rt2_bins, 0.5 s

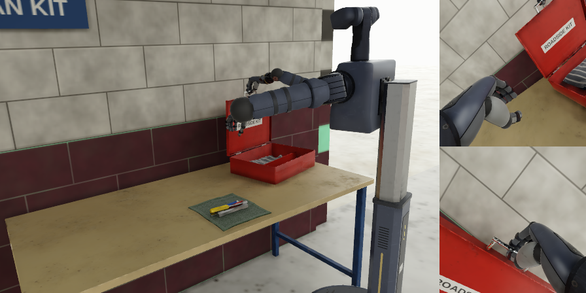R 807 -260 462, 55 -3 -83, 83 -3 55, 0, tips 15 40 123, 20 53 125, 4 53 124, -12 56 122, -28 54 109. L 582 142 322, 37 -12 -92, -88 27 -39, 30, tips 15 -24 124, 21 -70 125, 4 -70 126, -13 -69 122, -27 -72 109. Base. Camera -505 1468 697, 65 -72 -25, -75 -66 -4

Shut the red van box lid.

0 78 130 123 128 132 128 254 128 128 128 128 128 128 128 128 128 128 128 128 128 128 128 128 128 128 128 128 128 174 128 128 128 128 128 128 128 128 128 128 128 128 128 128 128 128 128 128
